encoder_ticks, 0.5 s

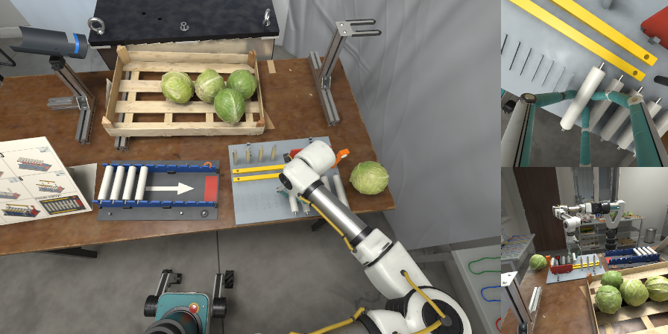R joints 113 79 -114 118 88 -81 120, 499 -436 41, 0 0 -100, 15 -99 0, 25, tips 0 -22 199, 14 11 198, -14 10 198. Torso joints 253. Base. Camera 227 -263 868, 41 -2 -91, 3 -100 3
3331,2944,746,3393,3047,1131,3419,25,0,-22,199,14,11,198,-14,10,198,253,0,0,2048

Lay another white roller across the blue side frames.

3345,2946,763,3394,3063,1103,3416,10,0,-14,197,9,5,196,-9,5,196,253,0,0,2048
